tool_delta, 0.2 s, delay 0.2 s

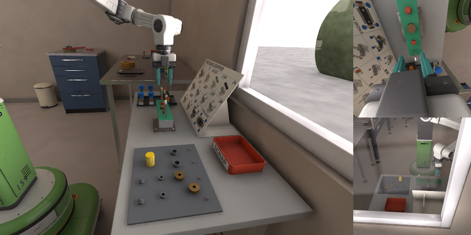R -50 202 752, 0 100 1, -99 0 -16, 42. Base. Camera 395, 2 45 89, 100 -3 0

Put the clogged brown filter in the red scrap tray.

R560509542500500500500 B500500500
